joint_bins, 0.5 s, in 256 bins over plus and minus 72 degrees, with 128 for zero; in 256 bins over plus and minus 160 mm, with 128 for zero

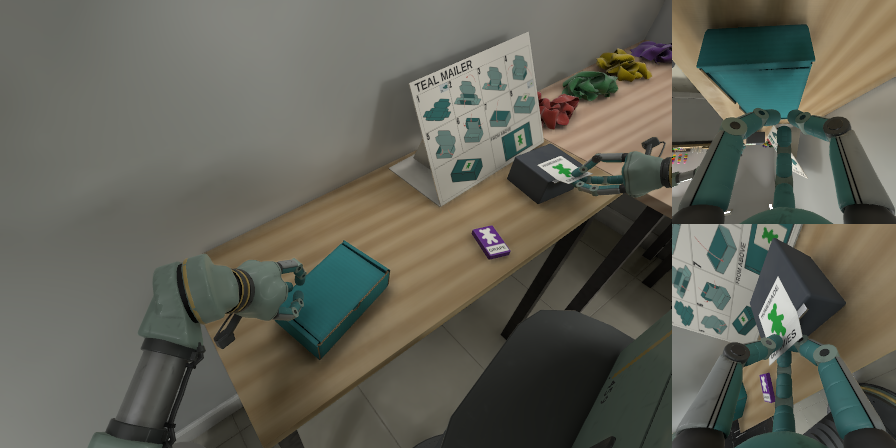R joints 101 130 -114 113 -75 32 -38, 288 -597 82, 84 6 -54, -54 19 -82, 2, tips 0 -10 147, 6 4 147, -8 5 148. L joints 71 39 -66 101 -109 80 65, 524 61 115, 9 -63 -77, 86 43 -26, 11, tips 0 14 147, 12 -7 147, -12 -7 146. Torso joints 361. Base. Camera 200 252 675, 49 -46 -74, -71 -70 -4

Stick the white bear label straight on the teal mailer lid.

128 128 128 128 128 128 128 0 128 137 123 120 123 122 137 123 122 128 128 128 128 128 128 128 21 128 128 128 128 128 128 128 128 128 128 128 128 128
